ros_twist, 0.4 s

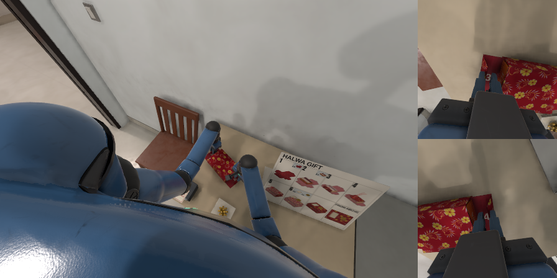R 419 -4 31, 3 5 -100, -46 -89 -5, 14. L 520 194 31, -2 -4 -100, -46 -89 5, 14. Base. Camera 94 29 866, 49 23 -84, 42 -91 0

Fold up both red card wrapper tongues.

right_twist: {linear: {x: -0.015, y: -0.032, z: -0.025}, angular: {x: -0.02, y: 0.01, z: 0.00}}
right_gripper: {position: 0.014}
left_twist: {linear: {x: 0.016, y: 0.032, z: -0.026}, angular: {x: 0.03, y: -0.01, z: 0.00}}
left_gripper: {position: 0.014}
cmd_vel: {linear: {x: 0.000, y: 0.000}, angular: {z: 0.000}}
